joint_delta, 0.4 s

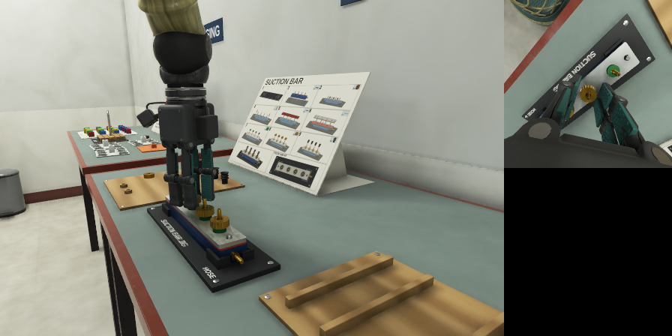R joints 139 19 20 117 -49 -37 110, 653 -182 847, -1 -1 -100, 90 43 -1, 35. Torso joints 552. Camera 422 -679 1019, 57 79 -24, 81 -59 -2

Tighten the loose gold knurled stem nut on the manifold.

R460586582500382415080500
